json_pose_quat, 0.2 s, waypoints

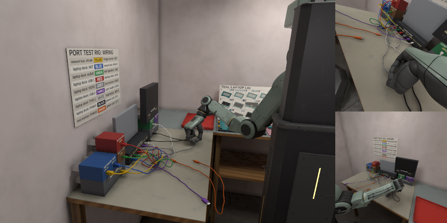R 344 439 12, -16 -14 -98, -57 82 -3, 0, tips 22 46 129, 25 64 131, 8 54 76, -13 52 68. Base. Camera -871 313 545, 94 23 -27, 24 -97 1
{"arm": {"position": [0.344, 0.439, 0.012], "rotation": [0.096, 0.295, -0.949, 0.046], "gripper": 0.000, "thumb": [0.022, 0.046, 0.129], "index": [0.025, 0.064, 0.131], "middle": [0.008, 0.054, 0.076], "ring": [-0.013, 0.052, 0.068]}, "base": [0.000, 0.000, 0.000]}

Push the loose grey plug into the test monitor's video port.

{"arm": {"position": [0.341, 0.456, 0.006], "rotation": [0.073, 0.484, -0.870, 0.056], "thumb": [0.023, 0.052, 0.127], "index": [0.026, 0.059, 0.128], "middle": [0.008, 0.053, 0.080], "ring": [-0.013, 0.051, 0.071]}, "base": [0.000, 0.000, 0.001]}
